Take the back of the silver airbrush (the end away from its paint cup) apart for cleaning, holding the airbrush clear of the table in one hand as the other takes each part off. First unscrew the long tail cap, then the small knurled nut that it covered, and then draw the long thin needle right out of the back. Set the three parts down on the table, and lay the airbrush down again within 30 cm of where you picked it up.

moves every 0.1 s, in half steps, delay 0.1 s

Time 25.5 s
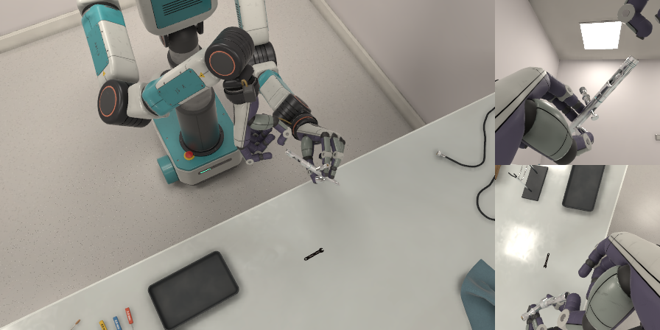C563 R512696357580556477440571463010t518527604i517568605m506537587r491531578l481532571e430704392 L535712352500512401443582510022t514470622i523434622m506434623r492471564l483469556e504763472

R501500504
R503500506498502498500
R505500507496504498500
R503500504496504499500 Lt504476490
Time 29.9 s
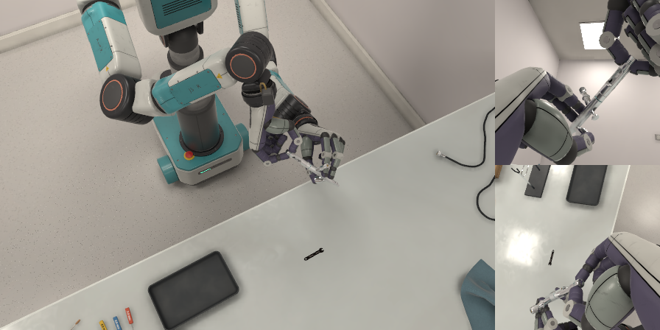C563 R519700356578556473438569464000t518536604i519556604m507533577r492529570l484530560e433701392 L535712351500512401443582510022t515471622i523435622m506435623r492471564l483469556e504763472

Rm500499496r500499496l500500498
R500500500494496503500
R500500500485490506500m500500497r500500497l501501499
R500500500479486507500
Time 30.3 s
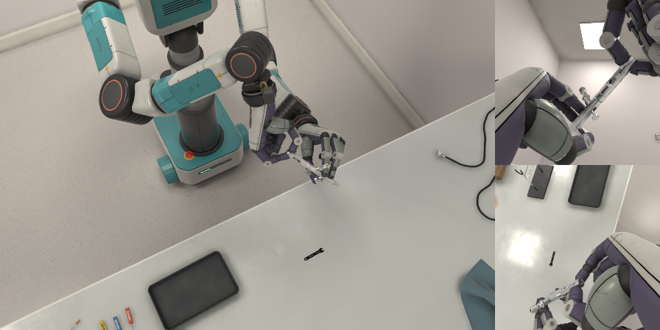C563 R520700356578556473438567460000t518537604i519556604m507532573r492528567l483530558e433701392 L535712351500512401444582510022t515471622i523435622m506435623r492471564l483469556e504763472

R498500500475482509500
R498500500468476512500m500501498r500501497
R498500500460472515500
R500500500454468516500
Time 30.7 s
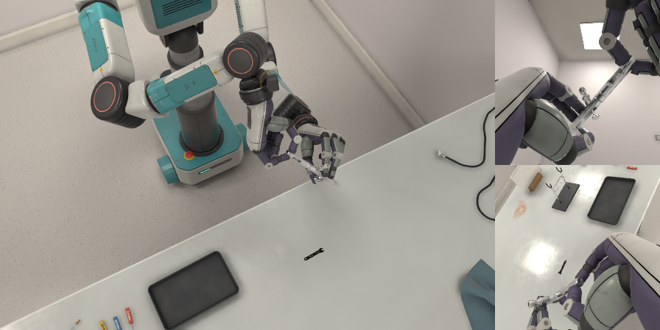C563 R519700356578556473442551437000t520536604i519556604m507533571r492528565l484531557e428701391 L535712351500512401443582510022t515471622i523435622m506435623r492471564l483469556e504763472

R500500500449464518500e451500490
R498500498441458521500 Lt503476491m499511496
R498498498435454522500
R498498498434452524500 L498498502
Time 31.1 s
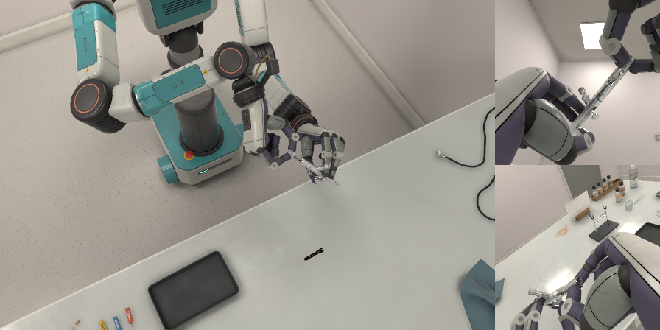C563 R519700356578556473461510408000t520537604i519556603m507533570r492529565l484531557e418702389 L535712351500512401443582510022t516471622i523434622m506435623r492471564l483469556e504763472

R498498498434452524500e432496495
R500498500433452522500
R500498500433452522500
R500498498435454522500e443490503
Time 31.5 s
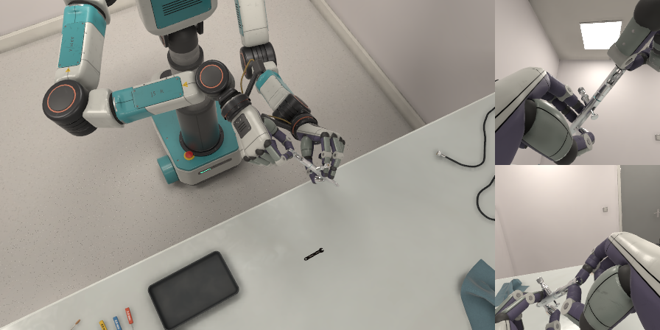C563 R519700355578556473500457410000t520537604i519556603m507533570r492529565l484531557e403702388 L535712351500512401443582510022t515471622i523434622m506435623r492471564l483469556e504763472

R500496498435452522500
R500496500435452522500
R502496500433452522500
R502496500433452522500t499518487
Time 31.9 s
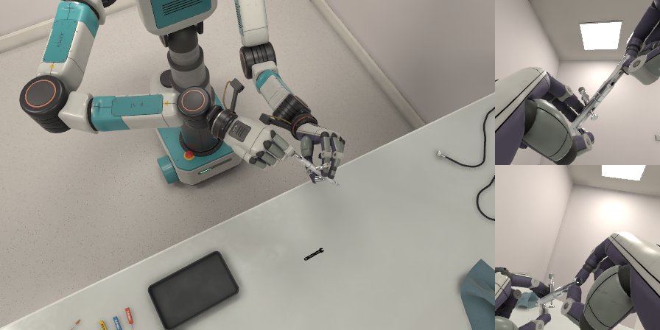C563 R519699355578557473538423448000t520537604i519556603m507533570r492529565l484531557e392699389 L535712352500512401444582510022t515471622i523435622m506434623r492471564l483469556e504763472

R502496500435452522500
R502496500435452522500
R502496502435450522500
R503498504434450524500t502515491i503487490
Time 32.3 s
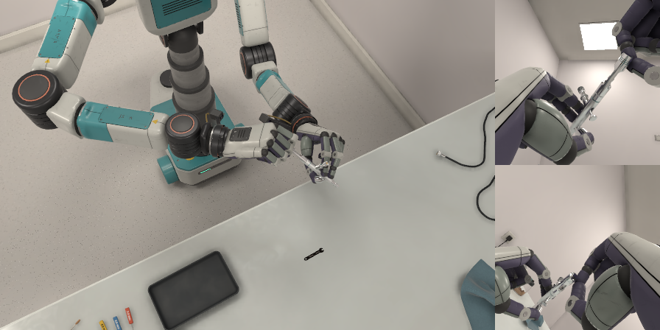C563 R519699354578556472560421509000t518542601i520551600m507533570r492529565l484531557e390695389 L535712352500512401444582510021t515471622i523435622m506434623r492471564l483469556e504763472

R503496504434452524500
R501498504449462518500e533488496
R499498504477480509500 L500498500t504476491i500508499
Rt502515489
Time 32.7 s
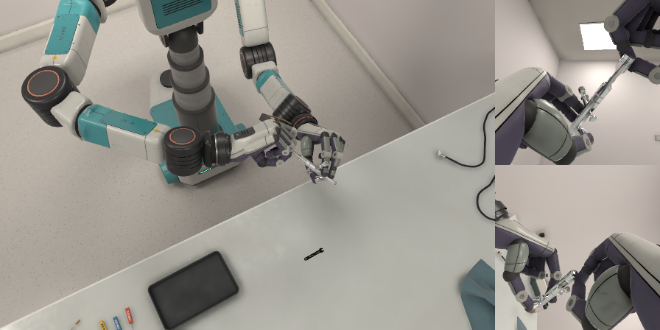C563 R520699355578556473560444557000t518542602i520551601m507533570r492529565l484531557e397691388 L535712352500512401444582510021t514471622i523436622m506434623r492471564l483469556e504763472

R500498502500500500500
Rt502512492i503489491m500499498r500500497l500500498
R500498500500500500500t502508495i502493494
Rt501504497i501497496m500499501r499500499l501500500
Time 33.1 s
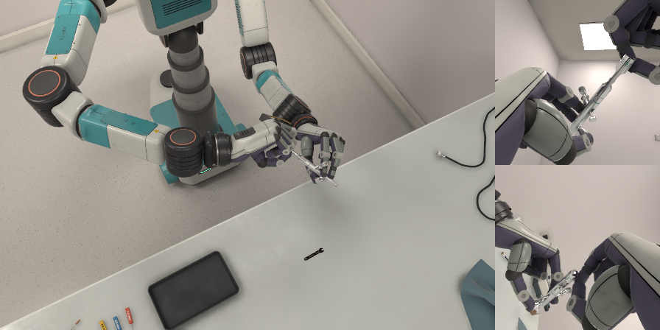C563 R520699355578556473560445558000t517542602i520551601m507532569r492529564l483531555e397691387 L535712352500512401444582510021t514471622i524436623m506434623r492471564l483469556e504763472

R500498502t500493501i499508501m500502506r499499505l501499505
Rt499484503i498519504m500504516r499501509l499501514
Rt498483502i497520504r500501508
Rt499488502i497516503r500501505l499502509
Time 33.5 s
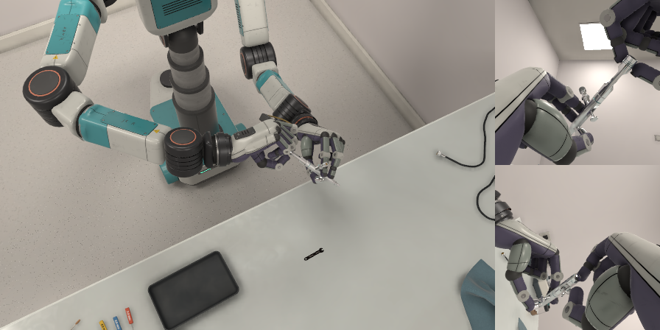C563 R520699355578556473560445558002t517532604i519564604m507534580r492529571l483530563e398691387 L535712352500512401444582510021t514471622i524435623m506434623r492471564l483469556e504763472

Rt500495500i499506501m499501504r500501503l500502505
Ri500500501r499501503 Lt505476491
hold
Ri500498500r500501502 Li498509497
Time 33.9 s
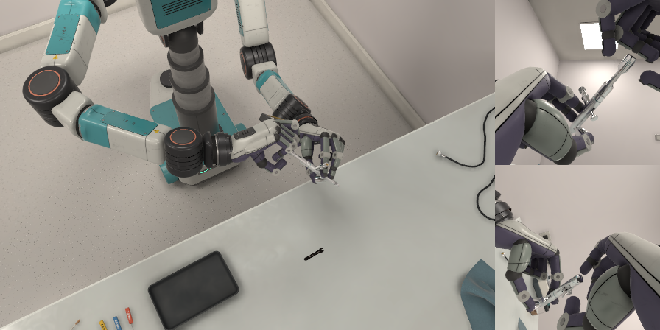C563 R520699355578556473560445558015t517524604i517573606m506536586r491530577l482532569e397691387 L535712351500512401443582510021t515471622i524435623m506434623r492471564l483469556e504763472

Rr500501501l501500501
Rt501501500
hold
hold
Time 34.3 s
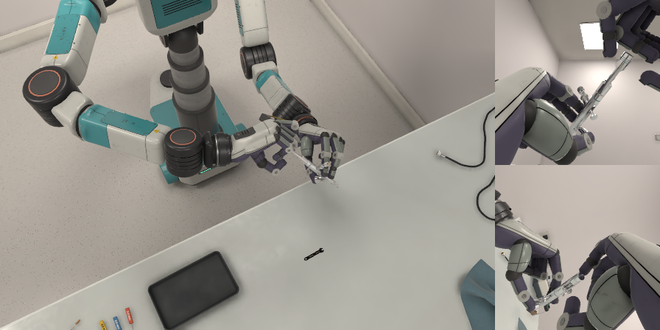C563 R520699355578556473560445558014t517524604i517572606m506536586r491531578l482532570e397691387 L535712351500512401443582510021t516471622i524435622m506434623r492471564l483469556e504763472

R500498502510512497500t500502500i500499500
R501498504523524493500t500501499i500499499
R501498506536532486500t500507498i501493497m500500498r500499497l501500498
R501498506547542482500t500502500i500498500m500501501r500500499l501500500
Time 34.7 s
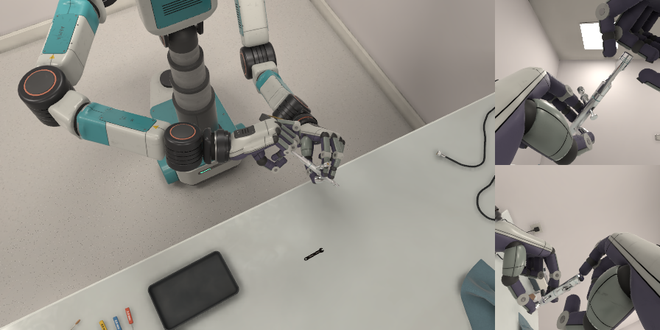C563 R520698355577557471564436544012t517526604i517571605m506536586r491531578l482532570e395691388 L535712352500512401443582510021t516471622i524435622m506434623r492471564l483469556e504763472

R501500504557550477500t500503499i500497499m501500500
R501498506564554472500t501508497i501492496m500499497r500499497l501500498
R499500504568556470500t500499501i500501501m500500501r500500501l500500501
R498502500570556471500t500501500i500498500m499500500r500500499l501500500
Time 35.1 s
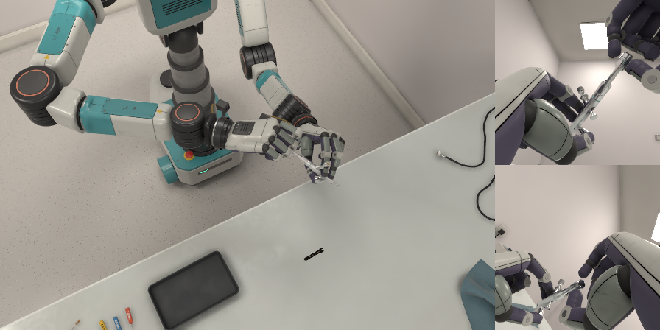C563 R520698356576557468555418485001t518533602i518564602m506535584r492531576l482532569e390691388 L535712352500512401443582510021t516471622i524435622m506434623r492471564l483469556e504763472

R498502500568554470500t500495502i499505503m500501503r500501502l500501502 Lt502477491
R500500500568554470500e541522495
R500500502569556468500
R500500502569556468500i500501500e565512496 L500498502
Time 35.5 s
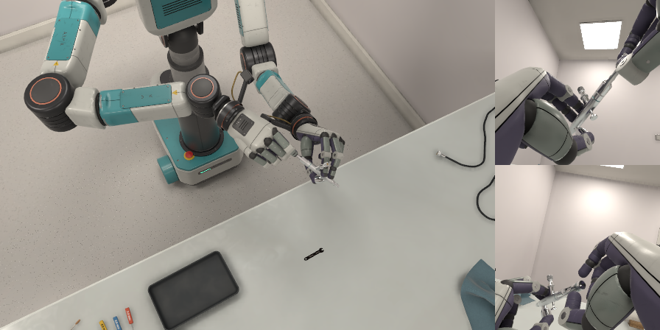C563 R520699356575557468519434427008t518529604i518568605m506536587r492532578l482533570e396696388 L535712351500512401443582510021t515471622i524435622m506434623r492471564l483469556e504764472

R500498502568554470500
R502496502568554470500
R502500502571554469500
R502498500571554469500e577502510
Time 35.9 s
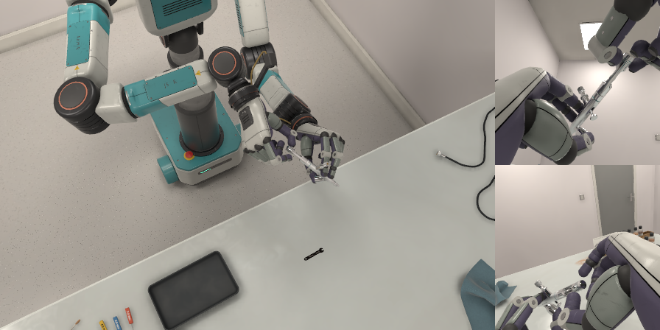C563 R520699357575557467472483405009t518528604i518568605m506536587r492532578l482533570e410699388 L535712352500512401443582510021t515471622i524435622m506434623r492471564l483469556e505764472

R502498500570554471500
R502496502568554470500
R501500504564550474500
R502498502557544477500
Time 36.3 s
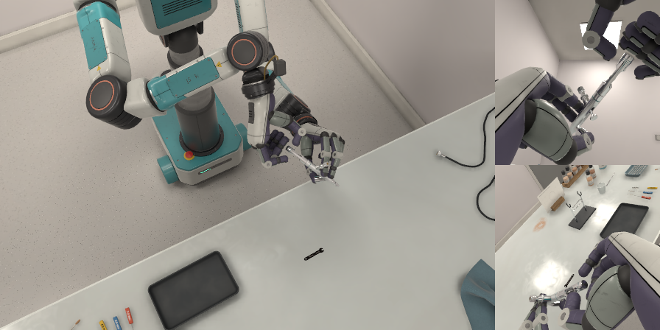C563 R520699357575557467440540430009t518528604i518568605m506536587r492532578l482533570e426701390 L535712352500512401443582510021t515471622i524435622m506434623r492471564l483469556e504763472

R500498502547536480500e539494511
R500498502534528484500
R500498500519516492500
hold
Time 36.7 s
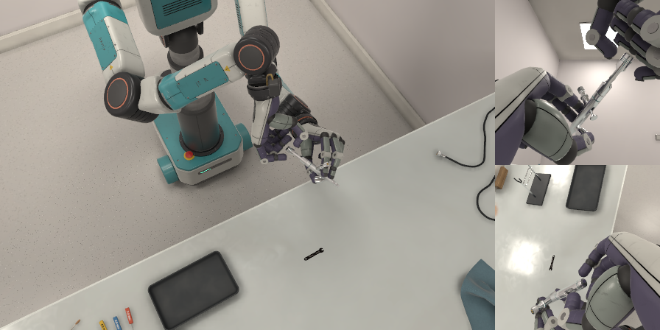C563 R520699357575557467434566464009t518528604i518568605m506536587r492532578l482533570e435700393 L535712352500512401443582510021t515471622i524435622m506434623r492471564l483469556e504764472

hold
R500498502t500502500
R499500504t499505500i500497500
R498500504
Rt500503500i500497500
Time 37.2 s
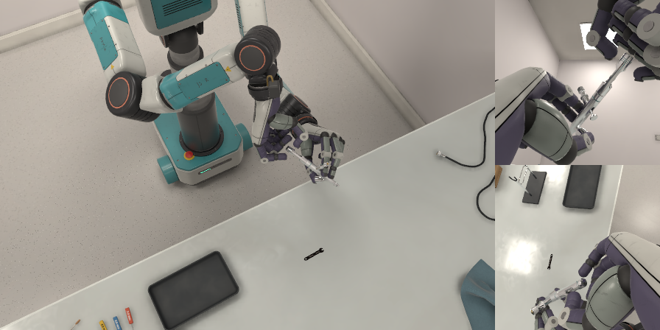C563 R520699358575558467433566465007t518530604i518568605m506536587r492532578l482533570e436700393 L535712352500512401443582510021t515471622i524435622m506434623r492471564l483469556e504764472

Ri500497499
Ri500497499
Rt500501500i501497499
Rt500502500i501497500
Rt500503500
Rt500503500i500497500
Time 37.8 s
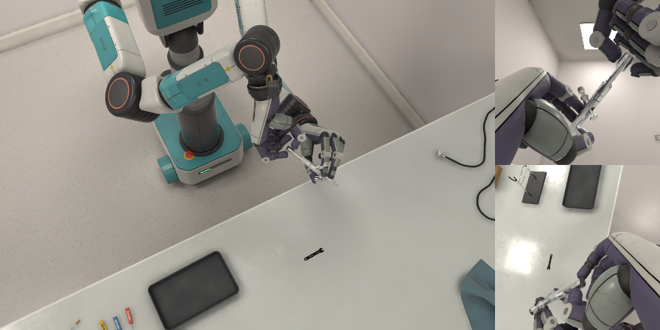C563 R520700358575558467433566465000t518534604i519562604m506536587r492532578l482533570e436700393 L535712352500512401443582510021t515471622i524435622m506434623r492471564l483469556e504764472

Rt500503500i500497499
Ri500496499
Rt500500499i500499499r500499499
Rt501504496i501495497m500499497r500499496l501499498
Rt501508494i502492495m500498496l501499496
Rt501509495i502491495m500498496r500499496l502499496
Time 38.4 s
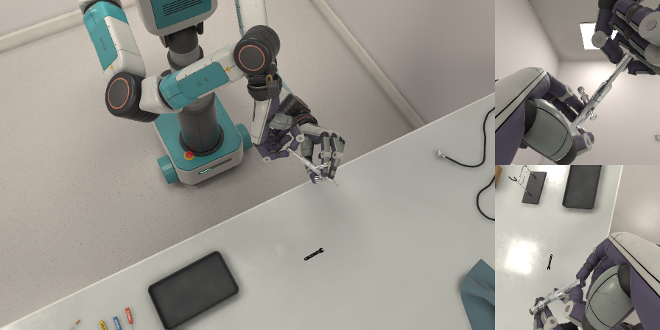C563 R520700358575558467433566465000t517537604i519559604m506536586r492531577l482532570e436700393 L535712352500512401443582510021t515471622i524435622m506434623r492471564l483469556e504764472

R500498502498498500500t501510495i502490495m500498496r500499496l502500496
R500500502490492503500m500498496r500499496l502500496
R498500500481486508500m500499496r500499496l501499496
R498500500474480513500m500499496r500499496l501499496
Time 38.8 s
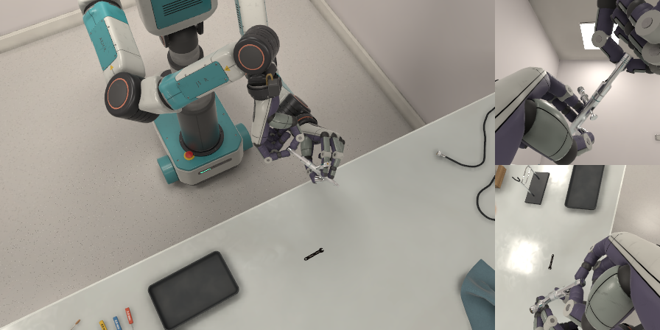C563 R520699358575557467434564461000t517537604i521558604m506533581r492530573l483532564e435701393 L535712352500512401443582510021t515471622i524435622m506434623r492471564l483469556e504764472

R498498500468476514500m500499496r500499496l500499496
R498500500462470517500t502510494m500499496r500499496
R498500500455466521500m500499496r500499496l500500498e457496489
R498498500449462522500m501499496r500500496l500501498
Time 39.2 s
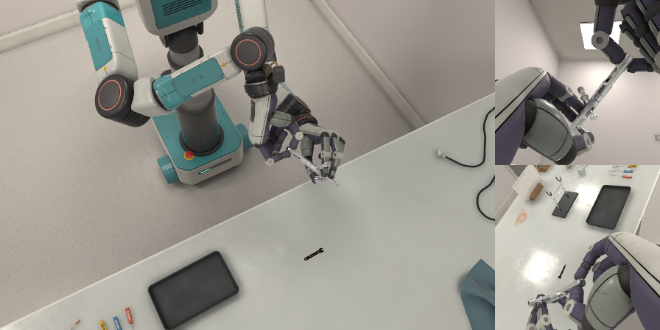C563 R520700358575557467438544435000t517537604i521558604m506532576r492529568l483530559e430701391 L535712352500512401443582510021t515471622i524435622m506434623r492471564l483469556e505764472

R498498500445458523500
R498500498442456527500i500490494m500500497r500500497
R500498498440454527500e437490490 Lt501477491i498510497
R500496500438452526500
